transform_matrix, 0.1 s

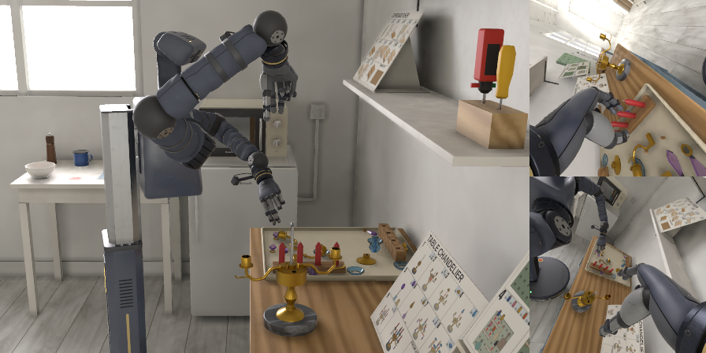R 220 -460 607, 0 0 -100, 50 87 0, 96, tips 15 -12 123, 24 106 124, 6 107 125, -10 40 66, -21 39 60. L 401 31 160, 36 -29 -89, 36 92 -15, 39, tips 15 -20 124, 24 -74 126, 6 -74 126, -10 -40 66, -22 -39 60. Base. Camera -219 -1787 829, 29 92 -26, 95 -30 1
right matrix: -0.866 0.500 0.001 0.220 0.500 0.866 0.001 -0.460 -0.001 0.002 -1.000 0.607; gripper: 0.096; thumb: 0.015 -0.012 0.123; index: 0.024 0.106 0.124; middle: 0.006 0.107 0.125; ring: -0.010 0.040 0.066; little: -0.021 0.039 0.060
left matrix: -0.858 0.365 0.362 0.401 0.271 0.919 -0.286 0.031 -0.437 -0.147 -0.887 0.160; gripper: 0.039; thumb: 0.015 -0.020 0.124; index: 0.024 -0.074 0.126; middle: 0.006 -0.074 0.126; ring: -0.010 -0.040 0.066; little: -0.022 -0.039 0.060
base: 0.000 0.000 0.000

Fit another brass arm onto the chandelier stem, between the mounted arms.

right matrix: -0.866 0.500 0.002 0.220 0.500 0.866 0.000 -0.461 -0.002 0.001 -1.000 0.607; ring: -0.010 0.040 0.065; little: -0.021 0.039 0.059
left matrix: -0.831 0.321 0.454 0.424 0.200 0.934 -0.294 0.081 -0.519 -0.154 -0.841 0.139; gripper: 0.040; middle: 0.006 -0.074 0.125; ring: -0.010 -0.041 0.066; little: -0.021 -0.039 0.060
base: 0.000 0.000 0.001
